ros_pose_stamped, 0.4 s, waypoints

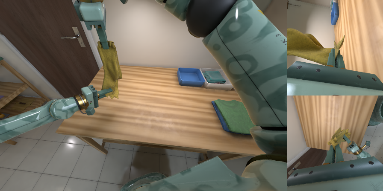R 568 2 371, 20 -1 -98, -97 12 -20, 5. L 560 45 146, 46 -85 -25, -1 27 -96, 4. Base. Head -17 49. Camera 175 -22 509, 63 -20 -75, -29 -96 0
right_pose: {position: {x: 0.5681, y: 0.0016, z: 0.3710}, orientation: {x: -0.661, y: 0.743, z: -0.070, w: 0.074}}
right_gripper: {position: 0.0054}
left_pose: {position: {x: 0.5596, y: 0.0450, z: 0.1457}, orientation: {x: -0.145, y: 0.776, z: -0.585, w: 0.186}}
left_gripper: {position: 0.0037}
base: {forward: 0.0000, left: 0.0000, turn_left: 0.000}
head: {pan: -0.299, tilt: 0.851}

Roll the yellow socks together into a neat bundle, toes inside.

right_pose: {position: {x: 0.5724, y: 0.0086, z: 0.3630}, orientation: {x: -0.719, y: 0.683, z: -0.062, w: 0.112}}
right_gripper: {position: 0.0000}
left_pose: {position: {x: 0.5596, y: 0.0450, z: 0.1457}, orientation: {x: -0.433, y: 0.662, z: -0.609, w: -0.048}}
left_gripper: {position: 0.0000}
head: {pan: -0.302, tilt: 0.851}
